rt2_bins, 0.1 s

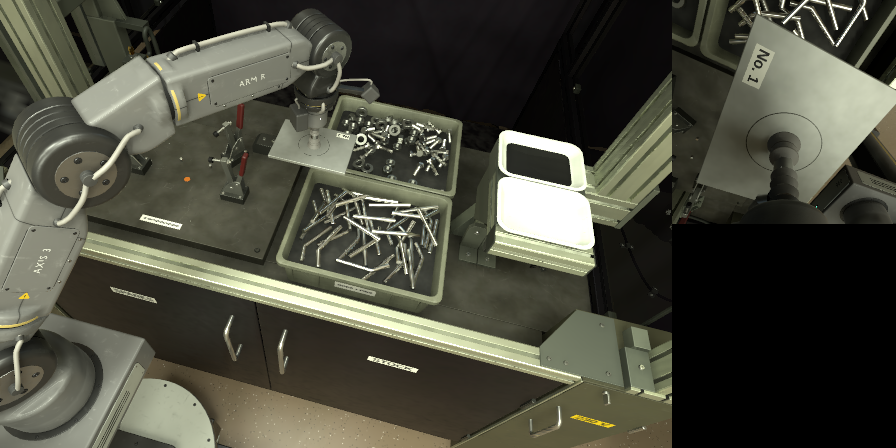R 521 -329 1003, 0 0 -100, -77 -63 0, 0. Base. Camera -28 -461 1553, 58 8 -81, 23 -97 7

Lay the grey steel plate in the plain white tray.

0 128 128 128 128 128 128 255 128 109 128
